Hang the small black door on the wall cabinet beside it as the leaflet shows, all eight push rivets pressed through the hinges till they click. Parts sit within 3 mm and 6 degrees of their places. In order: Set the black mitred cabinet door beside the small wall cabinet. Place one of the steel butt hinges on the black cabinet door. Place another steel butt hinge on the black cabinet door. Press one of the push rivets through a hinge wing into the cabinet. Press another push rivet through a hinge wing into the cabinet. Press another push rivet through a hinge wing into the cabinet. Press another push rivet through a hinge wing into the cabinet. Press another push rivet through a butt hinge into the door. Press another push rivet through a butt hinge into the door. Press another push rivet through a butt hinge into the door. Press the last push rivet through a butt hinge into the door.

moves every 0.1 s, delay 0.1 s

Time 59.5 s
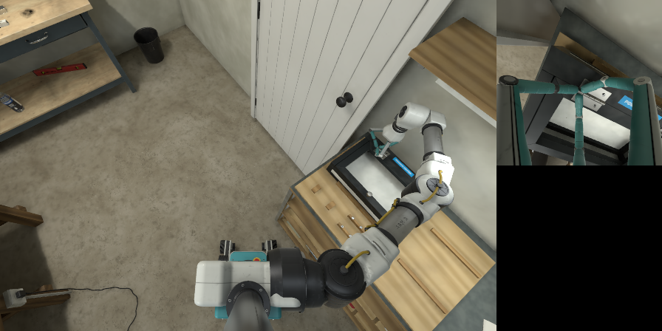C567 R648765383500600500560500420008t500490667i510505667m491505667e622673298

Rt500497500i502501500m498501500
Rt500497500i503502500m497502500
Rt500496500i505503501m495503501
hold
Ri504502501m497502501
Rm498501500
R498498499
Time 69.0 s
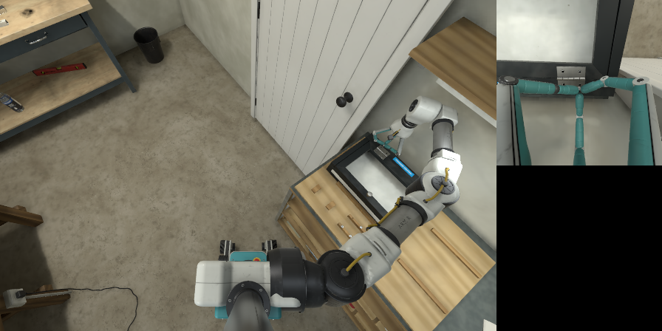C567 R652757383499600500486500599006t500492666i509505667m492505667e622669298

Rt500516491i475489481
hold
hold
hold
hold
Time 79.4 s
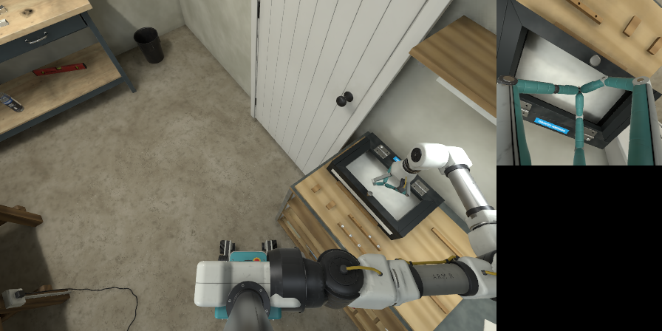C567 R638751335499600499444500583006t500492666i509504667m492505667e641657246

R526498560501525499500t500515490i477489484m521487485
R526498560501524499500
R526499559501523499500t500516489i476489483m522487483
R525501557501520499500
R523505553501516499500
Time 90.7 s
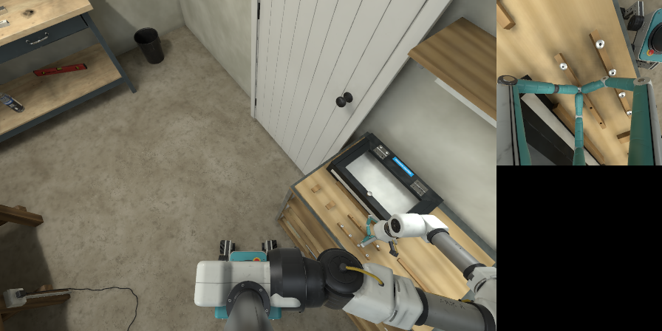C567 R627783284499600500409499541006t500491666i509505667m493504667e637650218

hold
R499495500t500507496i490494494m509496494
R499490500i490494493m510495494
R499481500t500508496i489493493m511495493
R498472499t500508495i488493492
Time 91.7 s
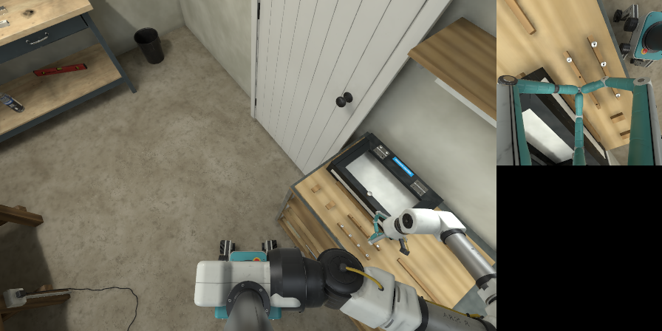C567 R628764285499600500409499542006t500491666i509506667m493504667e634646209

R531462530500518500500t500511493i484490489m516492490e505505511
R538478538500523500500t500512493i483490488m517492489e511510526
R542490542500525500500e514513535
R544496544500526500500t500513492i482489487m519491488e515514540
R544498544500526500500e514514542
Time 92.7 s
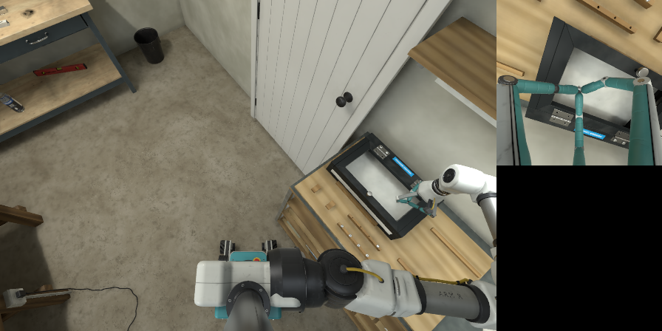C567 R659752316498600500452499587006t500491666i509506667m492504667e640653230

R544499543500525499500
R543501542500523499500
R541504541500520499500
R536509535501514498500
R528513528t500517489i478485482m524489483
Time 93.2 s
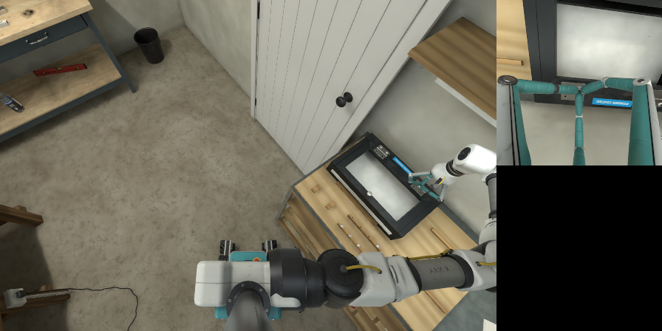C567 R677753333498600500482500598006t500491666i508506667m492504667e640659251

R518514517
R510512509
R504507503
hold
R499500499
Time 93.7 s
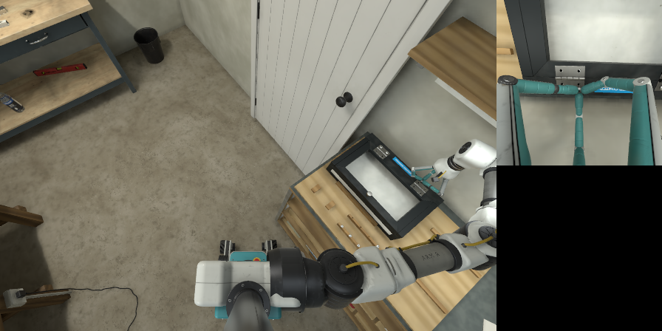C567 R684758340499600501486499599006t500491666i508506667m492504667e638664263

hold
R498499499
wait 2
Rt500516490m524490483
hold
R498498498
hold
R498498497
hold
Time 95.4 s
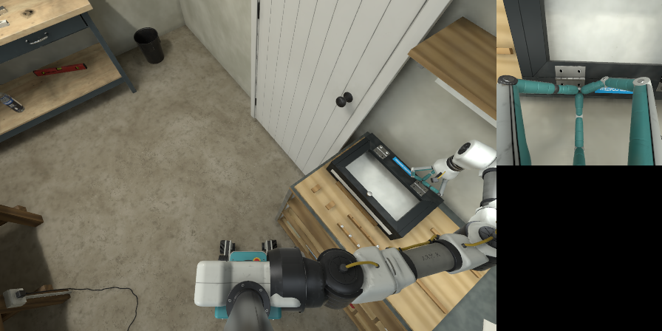C567 R684759340500600501486499599006t500491666i508506667m492504667e638664263

R499505499
R499505499
R499505499
R498505499
R498504499
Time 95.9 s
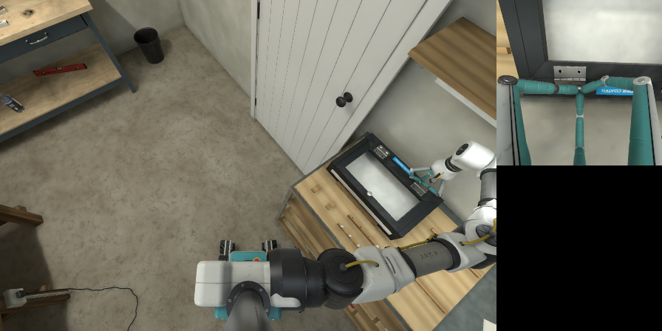C567 R684761340500600501486499599006t500491666i510505667m494505667e638665264

R498502498i475487481m520488484
hold
hold
hold
R498501498i474488481
R498503499
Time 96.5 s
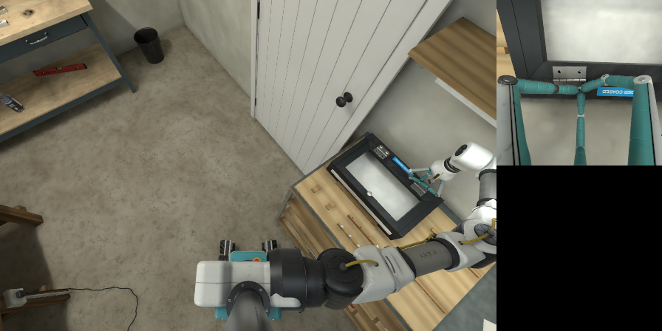C567 R684762340500600501486499599006t500491666i512504667m496506666e638665265

R497505499t500516491m519487485
R497507499
R497506498500500500500
R497506498
R497508498i474489481m520487484
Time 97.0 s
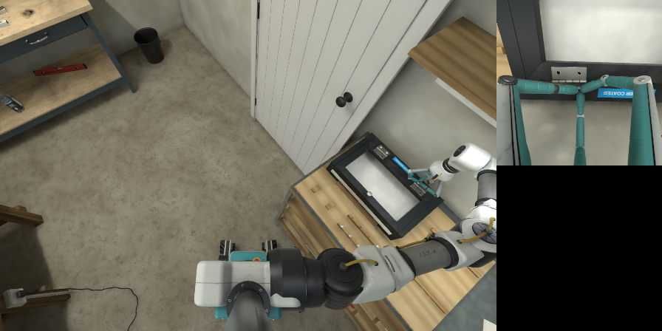C567 R684764340500600501487499599006t500491666i510504666m495506667e638666265

R497511498
R497512498
R497514499t500517488i477488485m520485485
R497516499
R497517499
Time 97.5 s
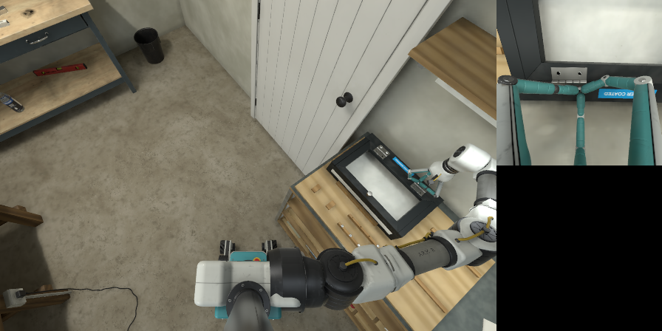C567 R686765341500600502487498599006t500492665i510505665m494507665e638667267

R500500500500500500500
hold
hold
hold
hold
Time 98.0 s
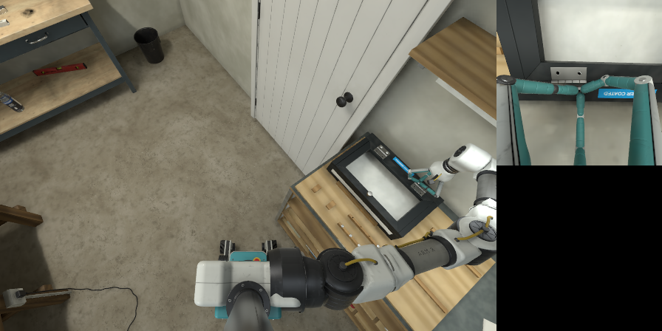C567 R686765341499600502487498599006t500491665i510504665m494506665e638667267

hold
R500499499t500516490i479490488m518487487
R500497499t500508496i490495495m509494495
R500491499t500499500i499500500m501500500
R499484498i501500500m499500500
R496471494500499500500t500498500i501501500m498501500
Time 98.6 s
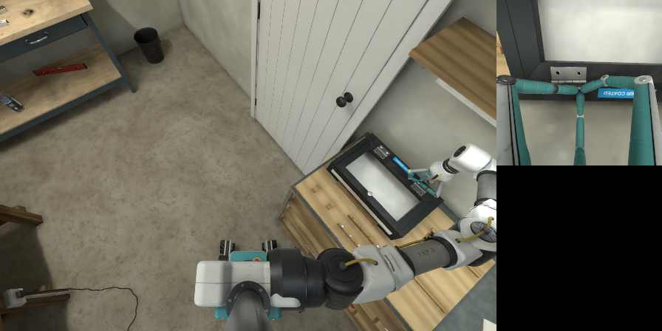C567 R685765340500600502487498599006t500491665i511504666m495506666e638666266

R489462486500497500500t500496501i503502501m494503501
R478465472500492500500t500496501i502503501m494502501
R468474459500486500500t500497502i501503501m495501501
R461485450500481500500i501502501m497500501
R458492447500478501500t500499501
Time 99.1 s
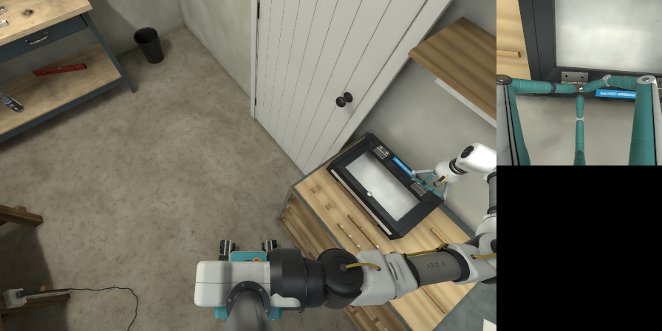C567 R680754333500600502480498598015t500486666i513507666m488508667e640660253

R457496447500476501500
R457498446499475501500e495482449
R457498447499475501500e492483449
R457499447500475501500e490485452
R457499447500475502500
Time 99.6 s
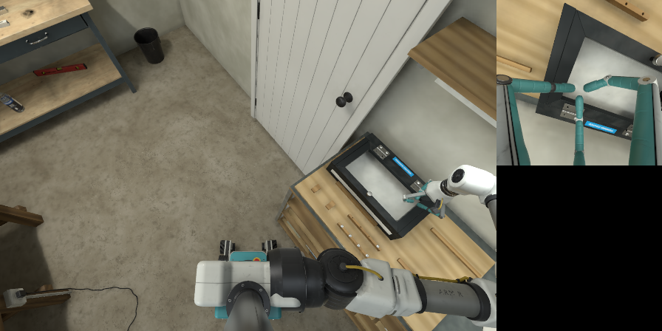C567 R664752313500600502449499586017t500485667i513508667m487508667e639651229

R457499446500475501500
R458498446499475501500
R458499447499475501500e481484455
R458502448499475501500e480487458
R459510450500477501500e480490462
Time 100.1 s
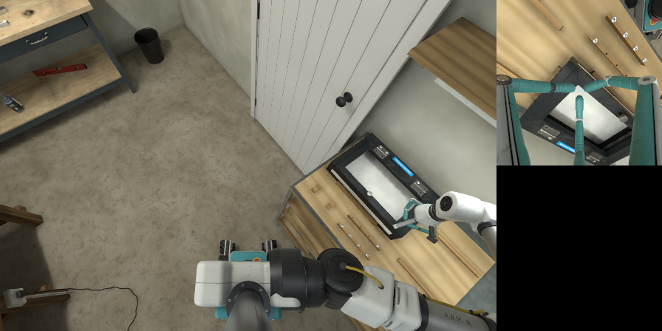C567 R648752291500600501423499563017t500485667i513508667m487508667e633643209

R466526458500481501500e487496475
R474544468500487501500e497504493
R483555481500492501500e507512510
R490558490e513516520
R495551496e514517523
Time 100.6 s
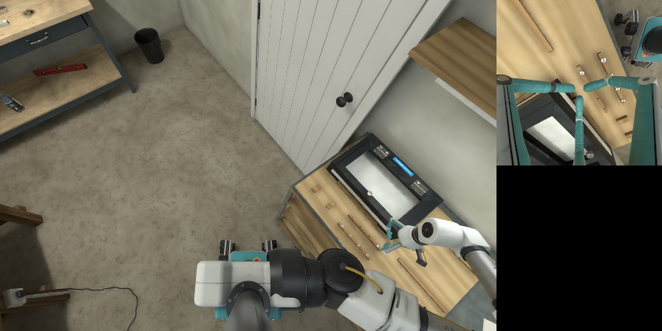C567 R636764276498600501410498543017t500485667i513508667m487508667e629641201

R498543498e513516523
R498531499e510514520
R499521499
hold
R499504500
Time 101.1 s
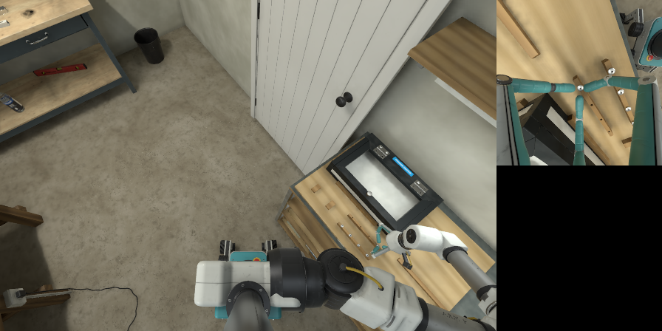C567 R635781274498600501409498542017t500485667i513508667m487508667e633647208

hold
R498500501
hold
hold
hold
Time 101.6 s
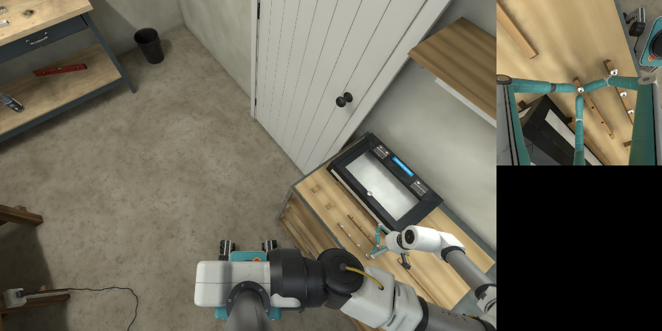C567 R635782274498600501409498542017t500485667i513508667m487508667e634647209

hold
hold
R499499501
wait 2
R497500500t500504500i496498500m504497500
R496500499
R496500499t500504500m504497500
Rt500504500i496498500m504498500
Rt500504500m504498500
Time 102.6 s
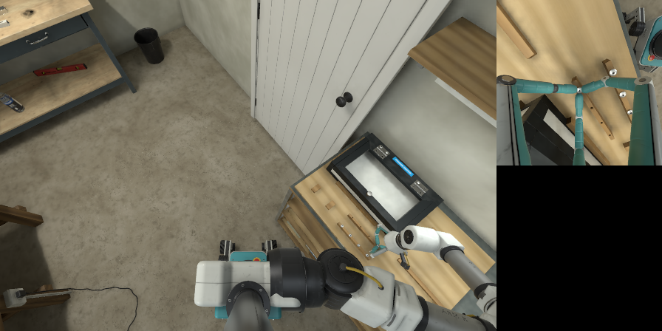C567 R634783274498600501409498542008t500490667i510506667m491505667e634647210

Rt500500499i499500500m501500500
Rt500502498i497498497m504498497
Ri495497497m505497496
Rt500503499m505498497
hold
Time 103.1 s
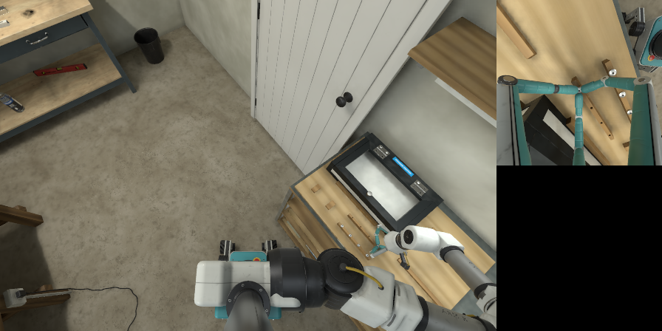C567 R634783274498600501409498542006t500491666i509505667m492504667e634647209

hold
R499495500t500504497i493497496m507497496
R498490500t500505497i492496496
R498481500i492496495m508496495
R498472500t500506497i491495495m509495495
R499461500i490495494m510495494e490489482
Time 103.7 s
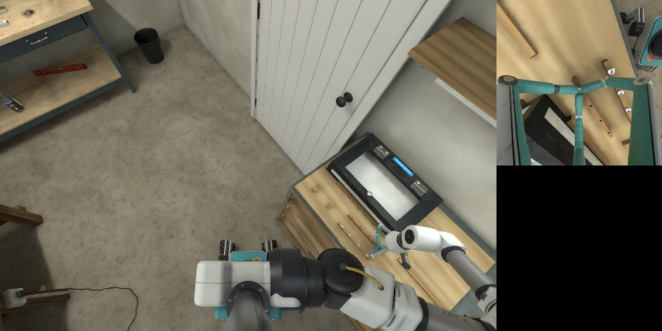C567 R634780274498600501409498542006t500492666i509505667m492504667e633646208

R500452501t500507496i489494494m511495494e487489477
R504442506499502500500i489494493m511494493e487489477
R509438512499505500500t500508495i488493493m512494493
R520447522499512500500t500509495i487493492m513494492
R530462532500518500500
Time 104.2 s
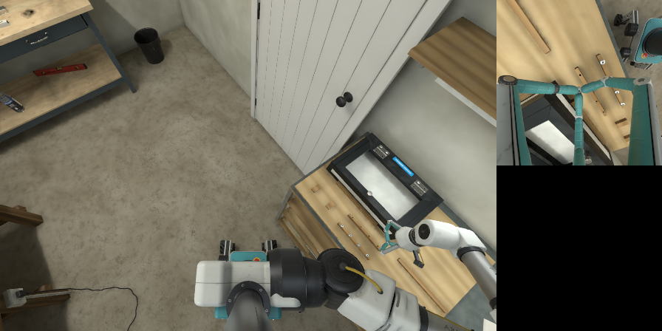C567 R636761276498600501410498543006t500492666i509505667m492504667e628641200

R537479541500523500500t500510494i486492491m515493491
R541490545500525500500
R542496547500526500500t500511493i485491490m516492490e521520542
R543498546500526500500i484491489m517492489
R542498546500526499500t500512492i483490489
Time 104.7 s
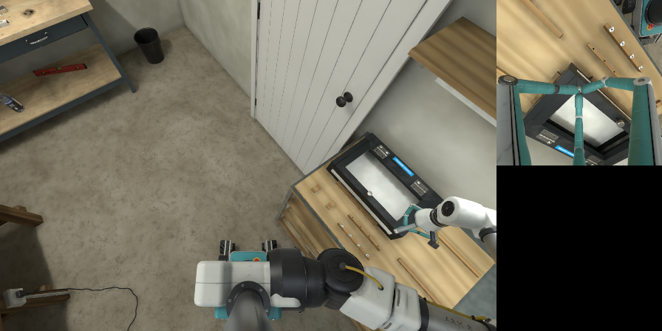C567 R650752291498600501427498568006t500492666i509505667m492504667e634643210

R542499546500526499500i483490488m518491488
R542499546500526499500t500513492i482489488m519491488
R542499546500526499500
R542499545500525499500t500514490i481489486m520490486
R542499545501525499500
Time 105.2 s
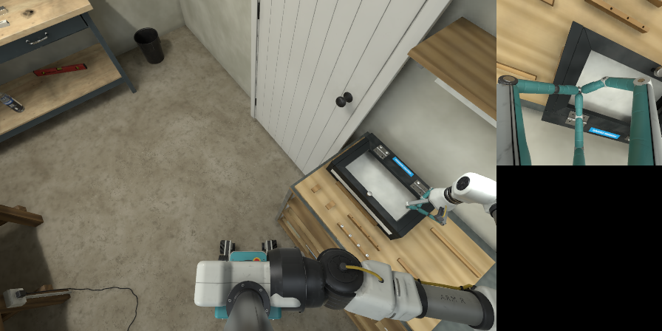C567 R667752310498600501456498590006t500492666i509506667m492504667e639651228

R541501545501523499500t500515490i479488485m522489485
R540504544501520499500
R534509538500514498500t500516489i479487484m523489484
R527513530
R517514518
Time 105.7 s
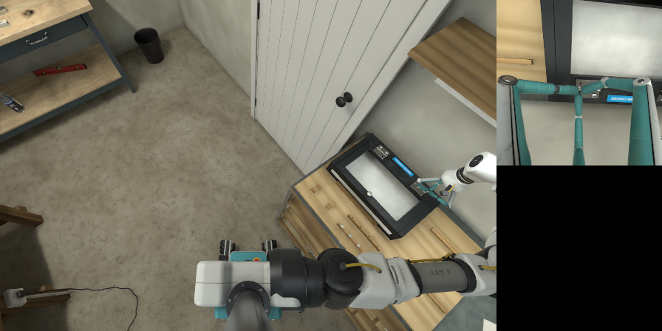C567 R684754328498600502485498599006t500492665i508506667m491504667e640659251

R509512509
R504507503
hold
Rt500516490i480485485m525490484
R498499499
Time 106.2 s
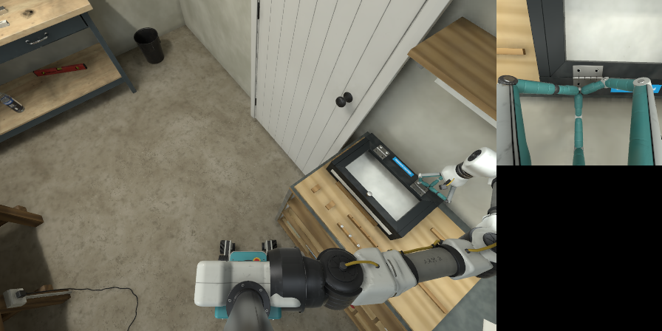C567 R689758333500600501487499599006t500492665i508506667m491504667e639663259

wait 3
Ri480485484m525491483
hold
R498498497
hold
hold
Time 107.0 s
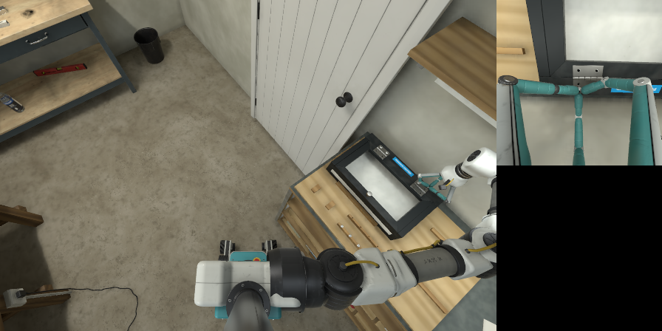C567 R689759333500600501487499599006t500492665i508506667m491504667e639663259

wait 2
R498499498
R498500497t500515490m526492483
R498502497
R498503498
R498505498
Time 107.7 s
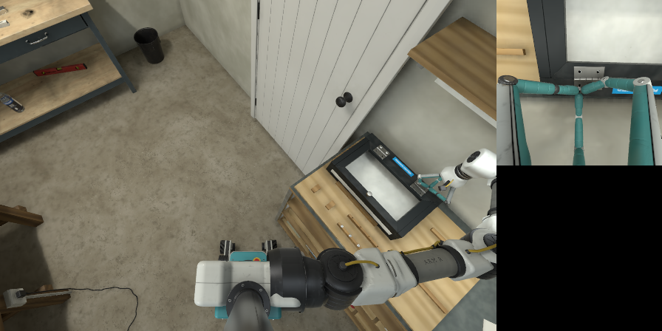C567 R689759332500600501487499599006t500492665i508506667m491504667e639663258

R498505499
R498506499
R498505499
R498504499
R498498499
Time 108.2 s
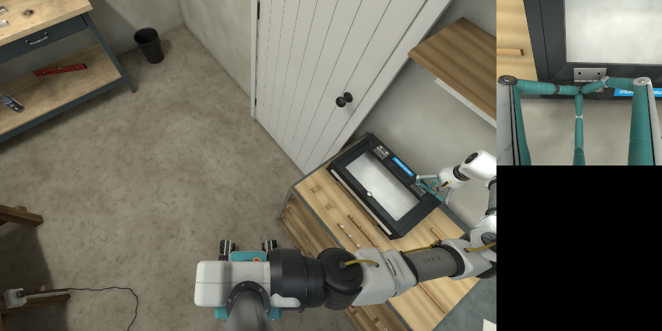C567 R689762332500600502487498599006t500492665i509506667m491504667e639664259

hold
hold
hold
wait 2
R498495499
R498492498
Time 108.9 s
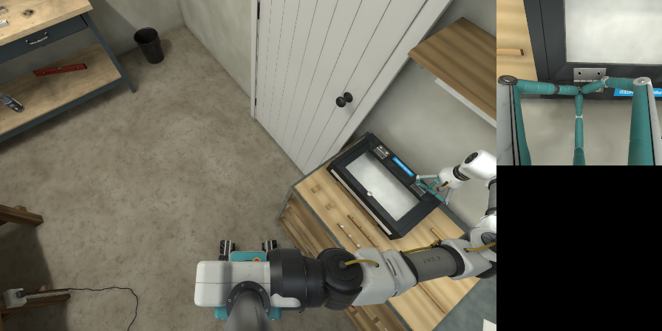C567 R689762332500600501487499599006t500492665i509506667m491504667e639664259

R498490499
R498491498t500515491i479484483m526492482
R498493499
hold
hold
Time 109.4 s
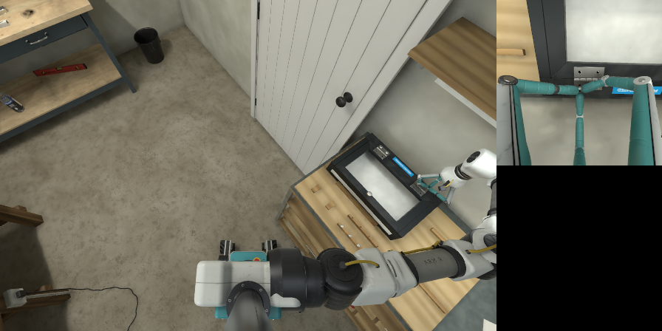C567 R689759332500600502487498599006t500492665i511504667m494506667e639663258

Ri476488483m522490484
hold
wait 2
Ri475489482m521489483
R499499499
R500500499
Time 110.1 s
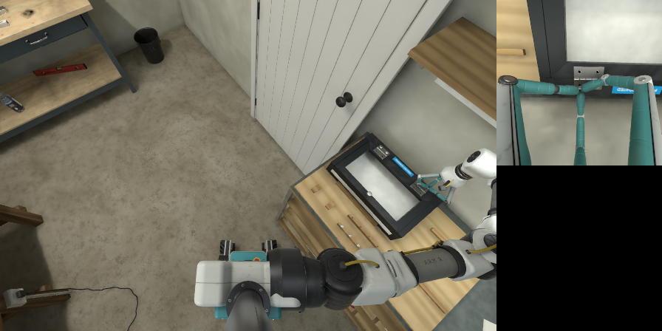C567 R689759332500600501487499599006t500492665i512504667m495506667e639663258

R499503498
R499505498
R498506499m521488483
R498505499
R498505499i474490482
